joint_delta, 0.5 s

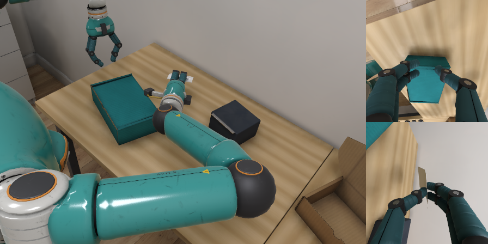R joints 103 57 -92 119 -8 -42 104, 573 40 175, 71 66 -23, 17 15 97, 0, tips 0 -7 145, 12 5 146, -12 5 147. L joints 75 85 -43 106 -78 90 33, 468 309 131, -2 -18 -98, 99 -13 1, 30, tips 0 24 145, 12 -23 147, -12 -23 147. Torso joints 418. Base. Camera 68 -528 768, 48 51 -71, 78 -62 8

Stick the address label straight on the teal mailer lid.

R462491538473430725483500t500517491i500484492m500482491 L500501500501500499500499t500499500i500500500m500499500 B500500500
